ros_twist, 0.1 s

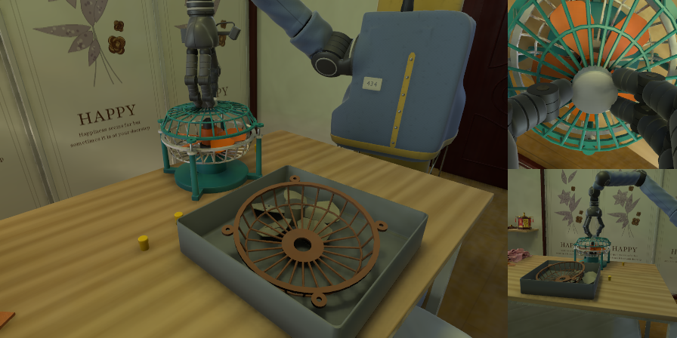R 718 -295 217, -1 1 -100, 91 40 -1, 34, tips 0 -29 176, 15 27 178, -15 28 178. Base. Camera 1295 236 384, -75 -51 -43, -56 83 -1

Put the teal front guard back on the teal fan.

twist: {linear: {x: -0.003, y: 0.006, z: -0.027}, angular: {x: 0.00, y: 0.00, z: 0.00}}
gripper: {position: 0.020}
thumb: {thumb_x: 0.000, thumb_y: 0.000, thumb_z: 0.000}
index: {index_x: 0.000, index_y: 0.000, index_z: 0.000}
middle: {middle_x: 0.000, middle_y: 0.000, middle_z: 0.000}
cmd_vel: {linear: {x: 0.000, y: 0.000}, angular: {z: 0.00}}
